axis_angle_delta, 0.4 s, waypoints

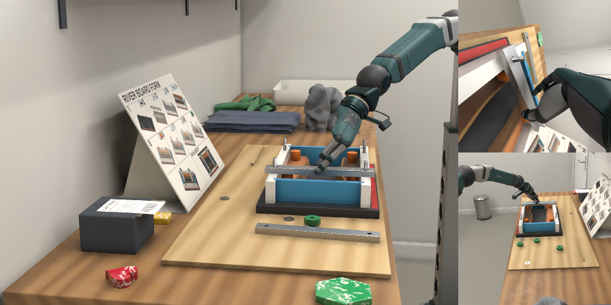R 669 -517 101, -1 -59 -81, 100 -2 1, 25, tips 15 19 125, 15 74 126, 6 44 69. Base. Camera 2088 -478 462, -96 -16 -23, -17 99 -1

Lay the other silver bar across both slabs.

position: -0.1 0.1 1.1; rotation: 0.85 0.52 0.00 0.5; gripper: 2.5; thumb: 0.0 -0.1 0.0; index: 0.0 0.0 0.0; middle: 0.0 0.0 0.5
